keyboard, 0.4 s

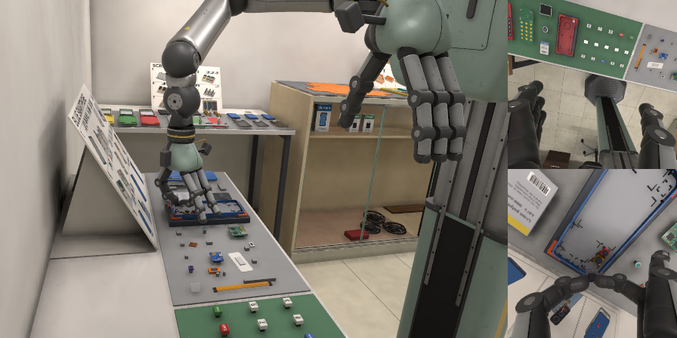R -133 376 875, 1 100 -2, 86 -2 -50, 6, tips 0 -13 129, 23 86 142, 0 11 131, -23 83 143. L 163 92 482, 0 100 0, -45 0 90, 126, tips 0 76 145, 23 -74 147, 0 -74 147, -23 -74 147. Base. Camera 1282, 3 30 95, 100 -9 0

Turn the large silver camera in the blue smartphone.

R> f8 w1 q2 x6
